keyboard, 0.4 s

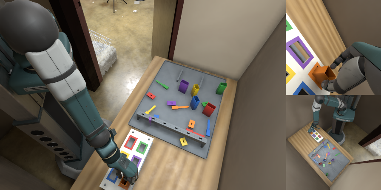R -66 729 117, -13 94 -31, 91 0 -41, 19, tips 15 23 124, 15 71 125, 7 44 74. Base. Camera 828, 0 81 58, 100 0 0

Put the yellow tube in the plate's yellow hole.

> d36 r91 w45 i2 q3 l1
